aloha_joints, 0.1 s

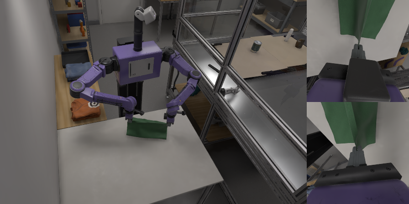R joints 89 59 77 124 60 93 -25, 378 -178 103, -11 6 -99, 88 -46 -12, 2. L joints 80 23 90 83 -58 -112 -22, 513 71 108, -11 6 -99, -88 47 12, 2. Torso joints 757. Base. Camera 1357 -528 1329, -63 34 -70, 41 91 7
[1.400, 0.406, 1.579, 1.449, -1.019, -1.948, -0.378, 0.02, 1.546, 1.022, 1.338, 2.169, 1.055, 1.629, -0.433, 0.02, 0.757, 0.000, 0.000, 0.000]

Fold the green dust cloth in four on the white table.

[1.379, 0.424, 1.557, 1.479, -1.016, -1.951, -0.361, 0.00, 1.508, 1.016, 1.327, 2.182, 1.055, 1.598, -0.402, 0.00, 0.757, 0.000, 0.000, 0.000]
